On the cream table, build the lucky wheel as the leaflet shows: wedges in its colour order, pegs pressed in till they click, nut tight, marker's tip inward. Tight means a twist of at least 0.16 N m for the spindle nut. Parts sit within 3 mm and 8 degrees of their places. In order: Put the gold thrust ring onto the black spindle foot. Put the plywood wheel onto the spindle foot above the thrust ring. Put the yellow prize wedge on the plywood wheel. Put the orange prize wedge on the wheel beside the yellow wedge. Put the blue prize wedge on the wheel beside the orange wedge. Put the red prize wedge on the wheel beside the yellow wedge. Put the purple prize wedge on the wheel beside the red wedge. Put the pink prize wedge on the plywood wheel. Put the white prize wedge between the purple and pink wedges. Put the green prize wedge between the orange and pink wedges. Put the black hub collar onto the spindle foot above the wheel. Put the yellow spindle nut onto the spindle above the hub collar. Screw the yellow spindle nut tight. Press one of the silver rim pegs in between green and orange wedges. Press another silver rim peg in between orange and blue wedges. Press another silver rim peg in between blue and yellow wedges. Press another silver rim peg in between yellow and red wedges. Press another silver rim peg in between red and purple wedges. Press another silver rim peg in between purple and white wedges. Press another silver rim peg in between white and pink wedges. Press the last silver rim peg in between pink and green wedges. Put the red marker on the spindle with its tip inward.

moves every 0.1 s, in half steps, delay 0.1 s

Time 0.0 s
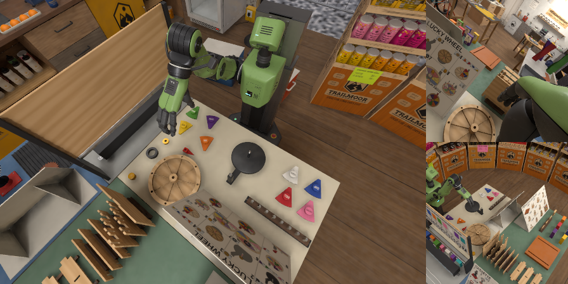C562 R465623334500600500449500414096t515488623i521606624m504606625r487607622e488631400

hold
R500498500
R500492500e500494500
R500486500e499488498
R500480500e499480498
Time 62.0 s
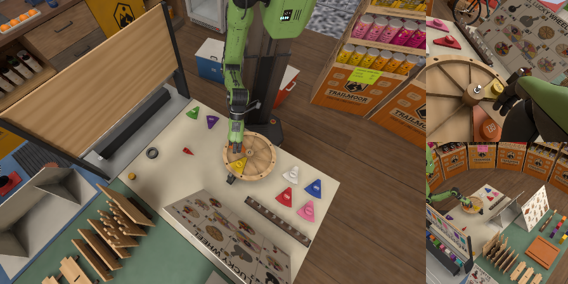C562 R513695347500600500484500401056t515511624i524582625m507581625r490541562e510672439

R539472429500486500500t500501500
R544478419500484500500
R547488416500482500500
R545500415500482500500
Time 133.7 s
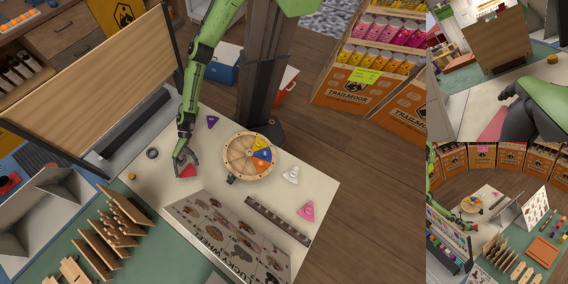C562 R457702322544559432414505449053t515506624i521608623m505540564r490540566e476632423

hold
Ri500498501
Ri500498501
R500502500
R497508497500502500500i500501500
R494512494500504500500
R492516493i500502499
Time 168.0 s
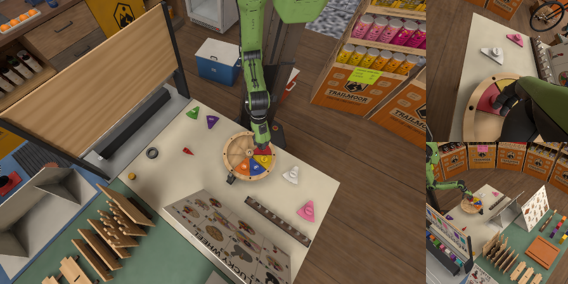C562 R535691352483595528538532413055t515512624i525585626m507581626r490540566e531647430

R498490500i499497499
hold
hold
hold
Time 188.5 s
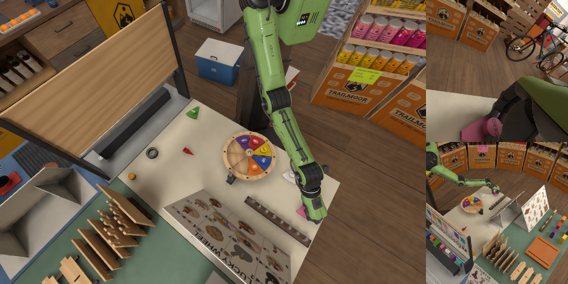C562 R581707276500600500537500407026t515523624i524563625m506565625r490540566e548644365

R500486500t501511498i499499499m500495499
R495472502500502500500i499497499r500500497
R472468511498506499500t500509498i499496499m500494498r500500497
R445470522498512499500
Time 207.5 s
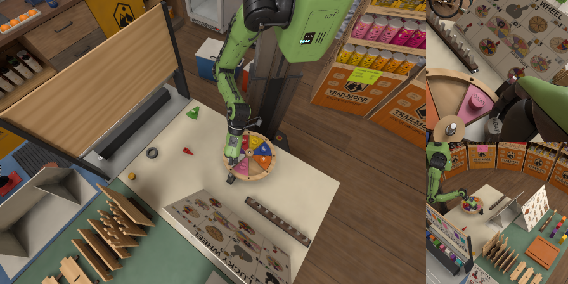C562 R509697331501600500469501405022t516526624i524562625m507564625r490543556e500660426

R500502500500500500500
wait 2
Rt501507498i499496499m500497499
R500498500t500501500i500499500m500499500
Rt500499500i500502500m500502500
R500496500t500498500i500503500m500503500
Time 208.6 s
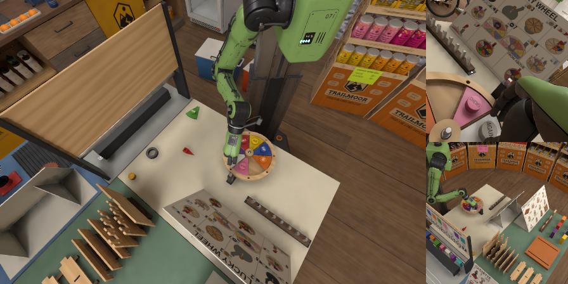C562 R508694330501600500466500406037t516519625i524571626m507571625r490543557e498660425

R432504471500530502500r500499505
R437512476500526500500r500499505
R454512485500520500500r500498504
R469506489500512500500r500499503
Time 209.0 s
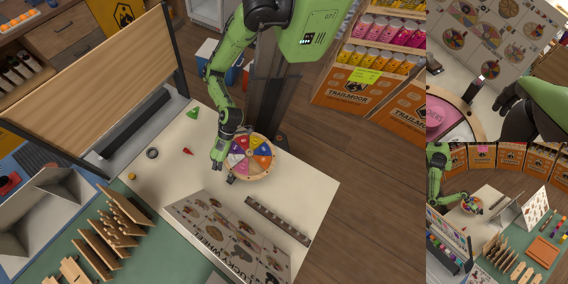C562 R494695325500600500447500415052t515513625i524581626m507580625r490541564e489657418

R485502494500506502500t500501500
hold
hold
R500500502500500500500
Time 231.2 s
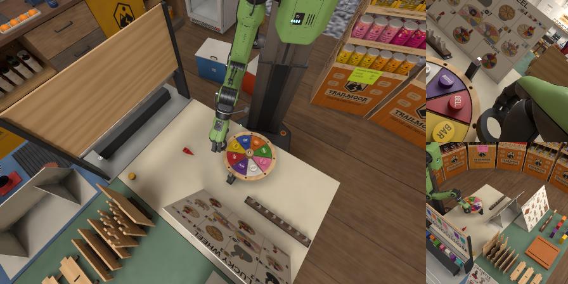C562 R497689344498600500460499408050t515514624i524579625m506579625r490542556e516666435

R570490498500476498500
R548494498500484498500
R532496500500490498500
R516498500
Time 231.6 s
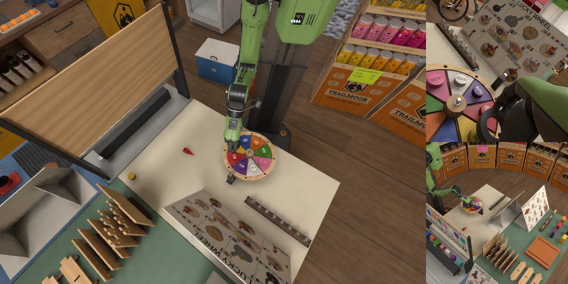C562 R510687344499600500475500403050t515514624i524579625m506579625r490542556e528667434

hold
hold
B500500501
B500500511
B500500528
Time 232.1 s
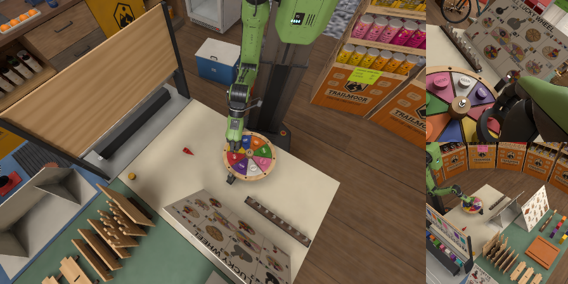C562 R511687344500600500477500403050t515514624i524579625m506579625r490542556e530667434

R502500498 B500500542
B500500546
B500500537
B500500519
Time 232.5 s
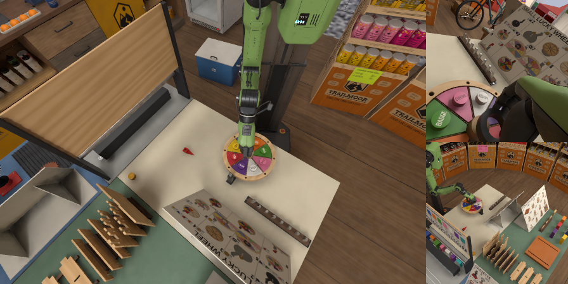C562 R524687337500600500489500401050t515514624i524579625m506579625r490542556e532667429

hold
hold
R500500502
hold
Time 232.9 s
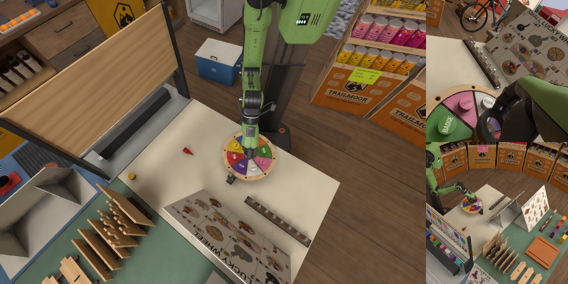C562 R526687336500600500490500400050t515514624i524579625m506579625r490542556e533667427

hold
R500504500500498500500
R502508500500496502500
R502508500500496502500
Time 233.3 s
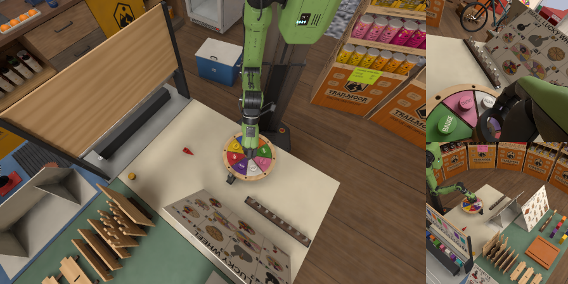C562 R526688336500600500491500400050t515514624i524579625m506579625r490542556e533667427

R502506500500498502500
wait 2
R500500500
hold
R500502500
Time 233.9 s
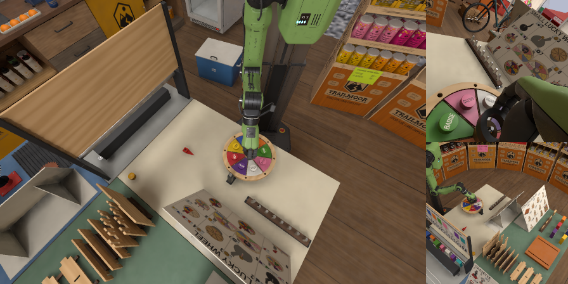C562 R526689336499600499493499400050t515514624i524579625m506579625r490542556e533667428

R500508500
R500516500
R500520500500498502500
R500518500
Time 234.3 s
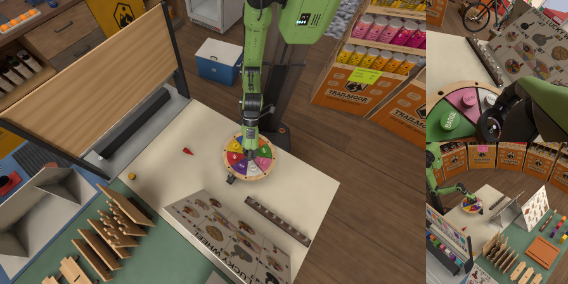C562 R526691336499600500493499400050t515514624i524579625m506579625r490542556e533667429

R500512500500500500500
hold
hold
hold
R500508500
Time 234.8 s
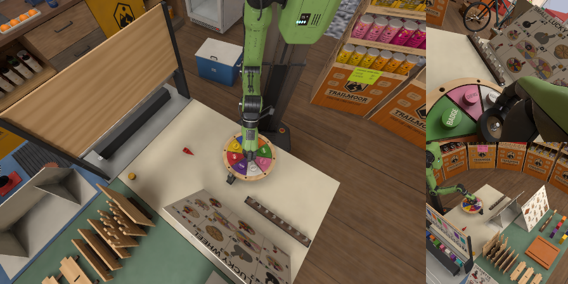C562 R526693336498600499493499400050t515514624i524579625m506579625r490542556e533667430

R502518500
R502522500
R500518500
R500510500
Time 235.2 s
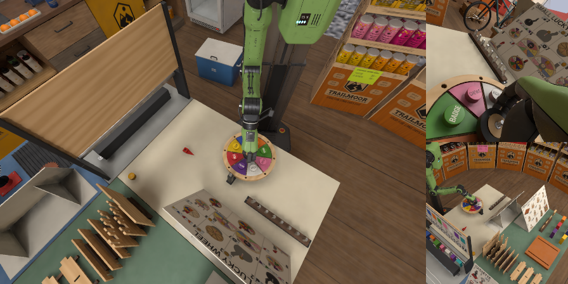C562 R526697336498600500493499400050t515514624i524579625m506579625r490542556e533667430

hold
R500500500
hold
Rt501509499i500496500m500495499r500501500
Rt500503500i500499500m500498500r500501500
Rt500499500i500501500m500501500r500499500
Rt500498500i500502500m500502500r500499500
Rt500497500i500503500m500503500
Rt500496500i500504500m500504500
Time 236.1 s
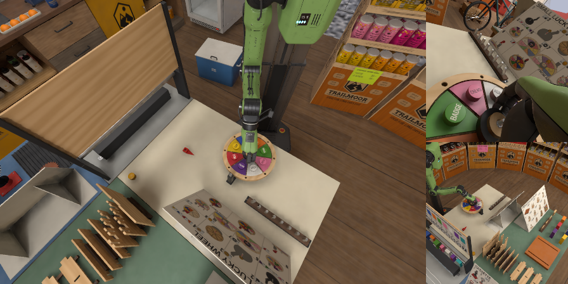C562 R526698336498600499493499400054t515512624i524581625m506581626r490542556e533667431

Rt500494500i500507500m500507500r500499504
Rr500499505
Rr500500507
Rt500499500r500499506
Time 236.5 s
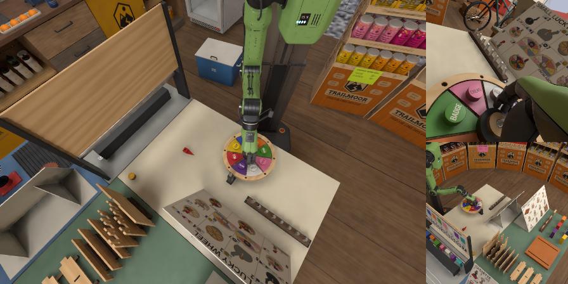C562 R526698336498600499493499400066t515506624i524587625m506588626r490541560e533667431

hold
R500498500r500499502
R500494500r500500501
R500482500
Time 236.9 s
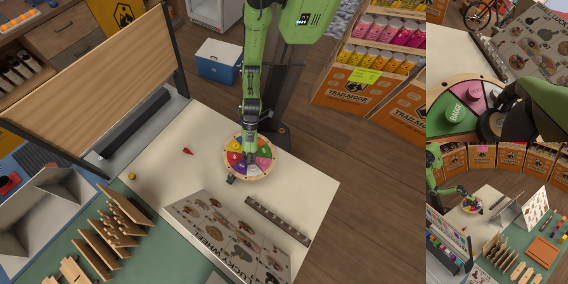C562 R526697336498600500493499400067t515505624i524588625m506588626r490540565e533667431

R494470498500502500500
R466474491500514500500
R434484485500526500500
R414496480500532500500
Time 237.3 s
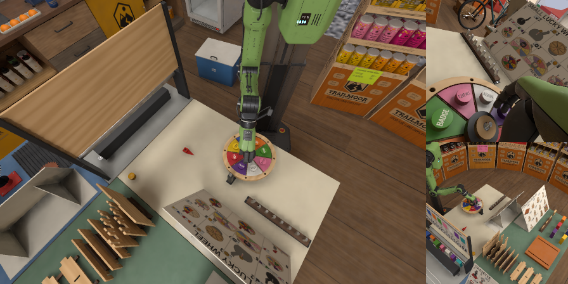C562 R521692335498600499486499401068t515505624i524588625m506588626r490540566e530667429

R404502476500534500500
R402506476500536500500
R402508478500536500500
R400514478500534500500
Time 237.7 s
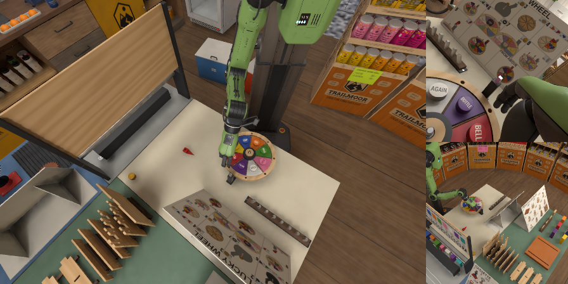C562 R501693330499600500461500408068t515505624i524588625m506588626r490540566e515665424

R402518478500532500500
R414518482498528500500
R428516487498522500500
R450510491500516500500
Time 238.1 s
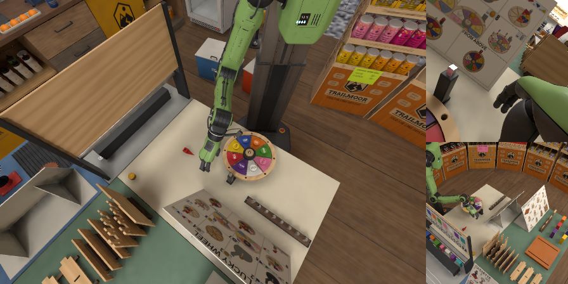C562 R482697326499600500441500419068t515505624i524588625m506588626r490540566e503661419

R468506493500510500500
R482502498
hold
R498498502500500500500
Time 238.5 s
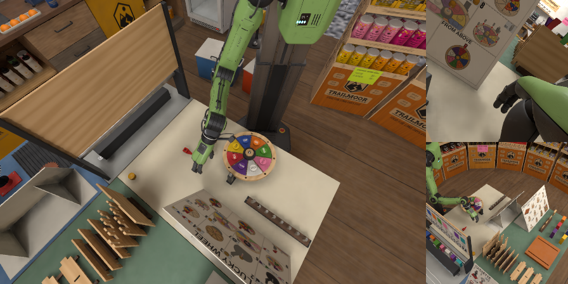C562 R476699325499600500436500423068t515505624i524588625m506588626r490540566e499659417

hold
B501500500
B508500497
B522500491
B537499484
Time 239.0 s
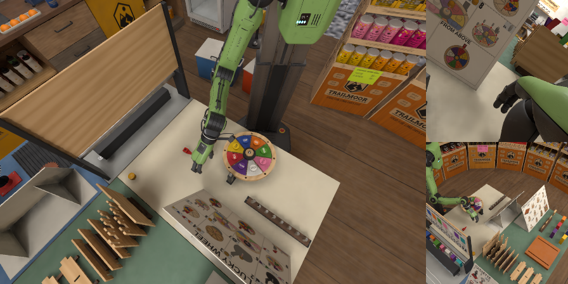C562 R475698324499600500436499423068t515505624i524588625m506588626r490540566e499659416

B548499479
B555499477
B557499477
B554499477
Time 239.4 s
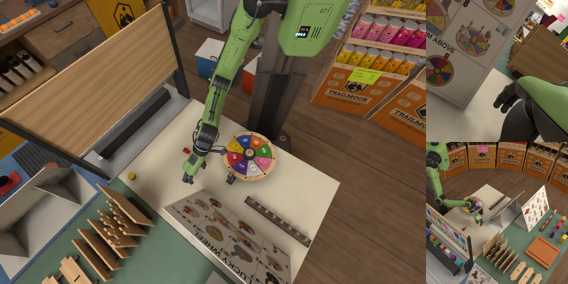C562 R466699311499600500432500427068t515505624i524588625m506588626r490540566e495659402

B547499480
B535499485
B520500492
B506500494
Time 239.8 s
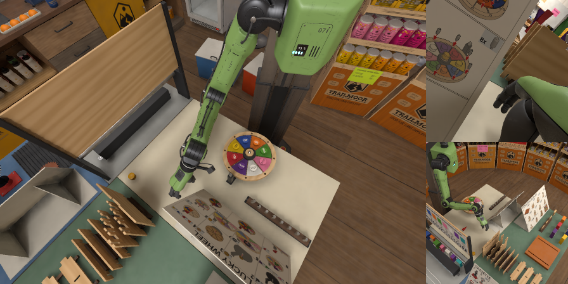C562 R455699297499600501427500432068t515505624i524588625m506588626r490540566e489659387

B500500482
B499500465
R498500502 B500500454
B500500457
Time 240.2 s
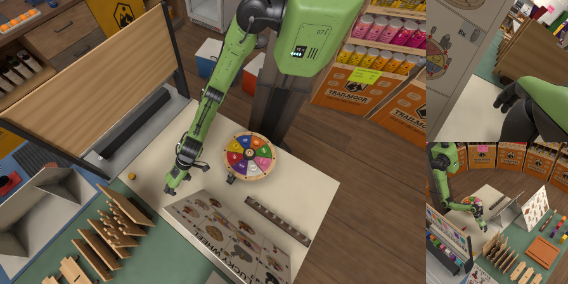C562 R449698303499600500424500436068t515505624i524588625m506588626r490540566e488659389

R500502498500500500500 B500500470
hold
R504498499
R501498498
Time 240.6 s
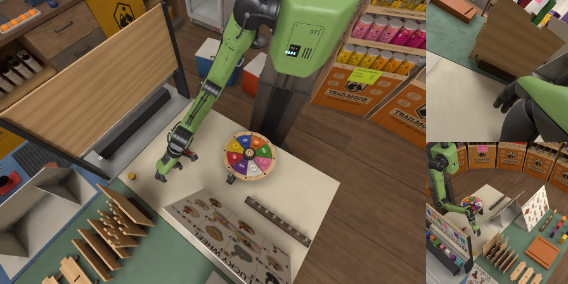C562 R440699314499600500418500443068t515505624i524588625m506588626r490540566e487659397

hold
hold
hold
hold
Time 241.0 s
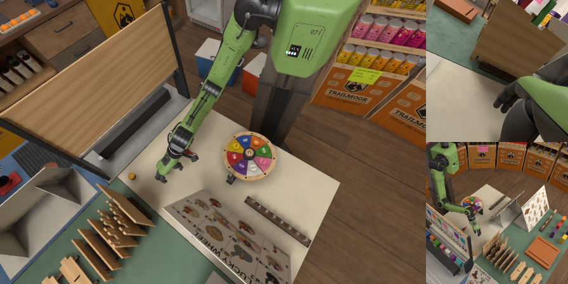C562 R440699313499600500418500443068t515505624i524588625m506588626r490540566e487659397

hold
R485500500500504500500
R465500500500510500500
R440502500500516500500
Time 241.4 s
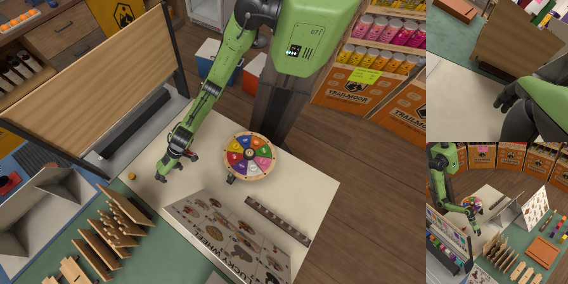C562 R439698314499600500417500444068t515505624i524588625m506588626r490540566e486659396

R418502502500522502500
R404500503500524502500
R400500502500524500500
R400500502500524500500
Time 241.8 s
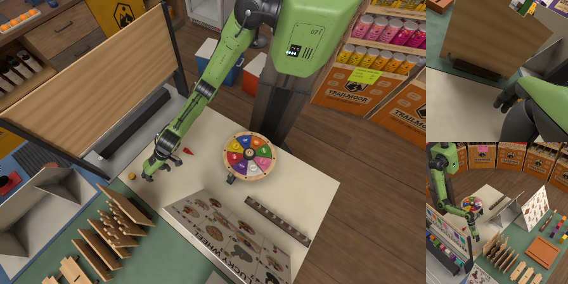C562 R423699314499600501410499456068t515505624i524588625m506588626r490540566e479654391

R398500505498520500500
R404500505498518500500
R413500505500514500500
R431498505500508500500
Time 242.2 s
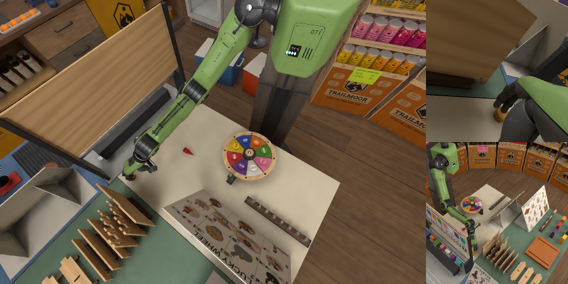C562 R402700314500600501404500471068t515505624i524588625m506588626r490540566e470645381

R450498504498506500500
R468498504
R480498503
hold
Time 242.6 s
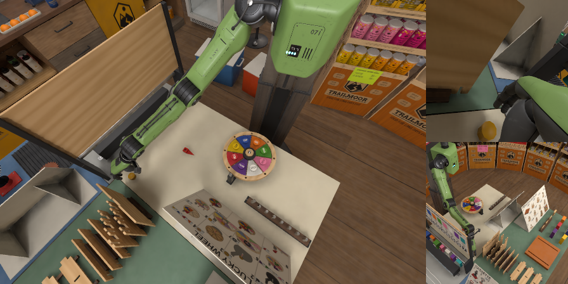C562 R390700315500600500403500476068t515505624i524588625m506588626r490540566e465636373

R499498502
hold
hold
R500514500500498500500t500504500i500496500m500496500
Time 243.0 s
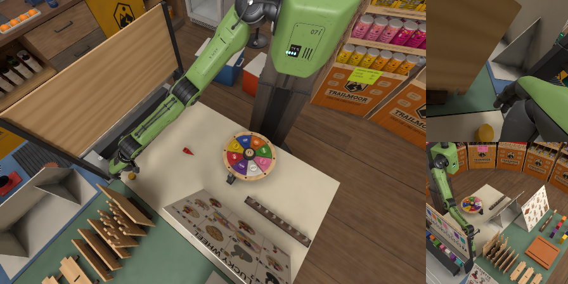C562 R389699315500600500403500476068t515505624i524588625m506588626r490540566e464636373

R500526500500496500500t500505500i500495500m500495500
R502532500500494500500t500505500i500495500m500495500
R502530500500494500500t500505500i500495500m500495500
R500522500500496500500t500504500i500495500m500495500
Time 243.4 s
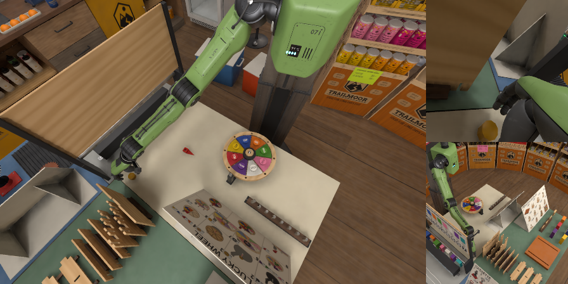C562 R389705315500600500404500473057t515510624i524583625m506583626r490540566e464634370

R500514500500496500500t500504500i500495500m501495500
Rt500504500i500495500m501494500
Rt500504500i500495500m500494500
Rt500504500i500495500m500494500
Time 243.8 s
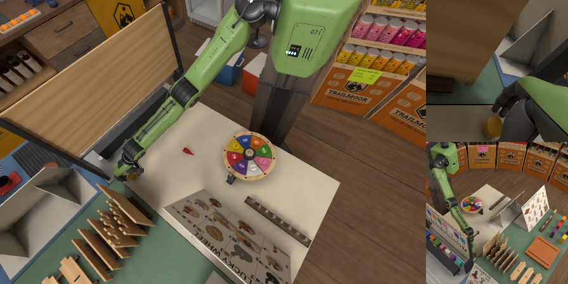C562 R389708315500600500404500471047t515514624i524577625m507577626r490540566e464633368

Rt500504500i500495500m500494500
Rt500504500i500495500m500494500
Rt500504500i500495500m500494500
Rt500504500i500495500m500494500
